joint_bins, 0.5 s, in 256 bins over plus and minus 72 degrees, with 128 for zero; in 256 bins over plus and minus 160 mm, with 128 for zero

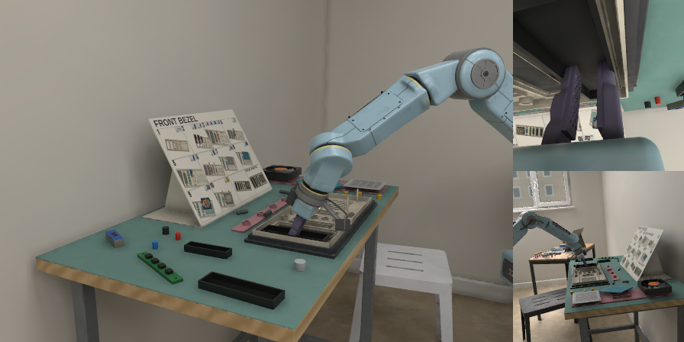R joints -5 45 1 81 -35 42 40, 725 20 29, 36 -19 -91, 47 89 -1, 16. Torso joints 417. Base. Camera 806 896 352, 0 -98 -21, -100 0 0

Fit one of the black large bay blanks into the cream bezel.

128 128 128 128 128 128 128 66 128 128 128 128
